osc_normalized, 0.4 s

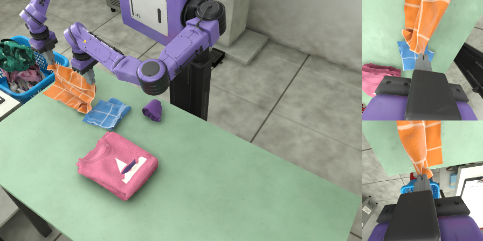R 417 -310 935, 0 0 -100, 99 14 0, 2. L 384 -88 935, 0 0 -100, -99 -15 0, 2. Base. Camera 878 828 1835, -48 -43 -76, -66 75 0

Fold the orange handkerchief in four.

[-0.144, -0.029, -0.113, 0.000, 0.000, 0.000, 1.00, -0.146, -0.033, -0.114, 0.000, 0.000, 0.000, 0.98, 0.000, 0.000, 0.000]
